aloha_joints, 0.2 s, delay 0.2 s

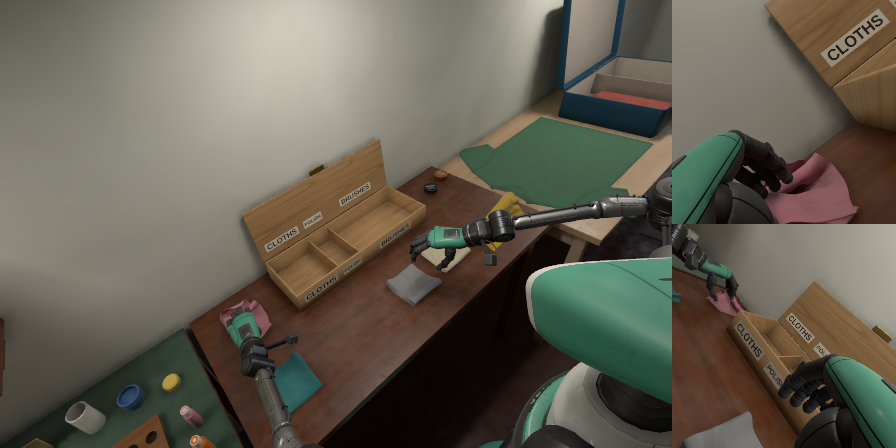R joints 116 79 -122 121 65 -18 23, 518 -200 944, 32 22 -92, 75 54 38, 60, tips 15 10 124, 21 84 125, 4 84 125, -13 85 122, -27 87 109. L joints 67 29 -67 40 16 2 52, 794 268 834, 61 -12 -79, -78 13 -62, 37, tips 15 -21 124, 21 -73 125, 4 -74 125, -12 -72 122, -28 -74 109. Torso joints 236. Base. Camera 97 329 1692, 65 -40 -65, -62 -77 -15
[1.169, 0.507, -1.178, 0.695, 0.275, 0.035, 0.911, 0.39, 0.015, -0.021, 0.124, 0.021, -0.073, 0.125, 0.004, -0.074, 0.125, -0.012, -0.072, 0.122, -0.028, -0.074, 0.109, 2.025, 1.374, -2.128, 2.119, 1.139, -0.313, 0.394, 0.62, 0.015, 0.010, 0.124, 0.021, 0.084, 0.125, 0.004, 0.084, 0.125, -0.013, 0.085, 0.122, -0.027, 0.087, 0.109, 0.236, 0.000, 0.000, 0.000]

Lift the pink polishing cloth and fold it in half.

[1.159, 0.509, -1.177, 0.715, 0.272, 0.043, 0.906, 0.39, 0.015, -0.020, 0.124, 0.021, -0.073, 0.125, 0.004, -0.074, 0.125, -0.012, -0.074, 0.122, -0.028, -0.076, 0.109, 2.025, 1.373, -2.128, 2.118, 1.140, -0.312, 0.394, 0.62, 0.015, 0.009, 0.124, 0.021, 0.085, 0.125, 0.004, 0.085, 0.125, -0.013, 0.085, 0.122, -0.027, 0.087, 0.109, 0.236, 0.000, 0.000, 0.000]
